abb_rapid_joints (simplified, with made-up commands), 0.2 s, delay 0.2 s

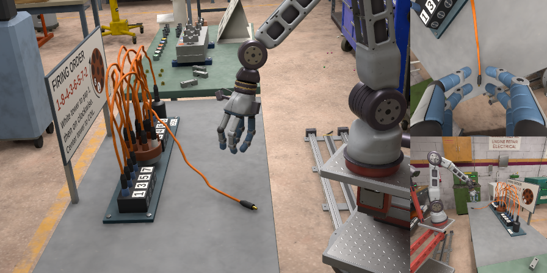R joints 43 3 129 18 32 127, 661 -273 148, 32 -9 -94, -94 5 -33, 25, tips 18 -20 147, 18 20 146, -18 20 146, -18 -20 147. Torso joints 307. Base. Camera 1684 408 773, -72 -54 -43, -57 82 -8
MoveAbsJ [43.2,3.1,129.3,17.6,31.6,126.8], v10, fine, tool0;
g_MoveTo 24.5;
Set_thumb [18.5,-20.3,146.5];
Set_index [18.4,20.2,146.1];
Set_middle [-18.4,20.3,146.3];
Set_ring [-18.4,-20.1,146.6];
Set_torso [307.0];
Set_base [0.0,0.0,0.0];

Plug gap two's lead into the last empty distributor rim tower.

MoveAbsJ [25.5,10.1,123.0,-4.7,42.2,166.4], v500, fine, tool0;
g_MoveTo 24.6;
Set_thumb [18.5,-20.8,146.3];
Set_index [18.4,20.9,146.6];
Set_middle [-18.4,20.7,146.5];
Set_ring [-18.4,-20.9,146.8];
Set_base [-0.1,-0.1,0.0];
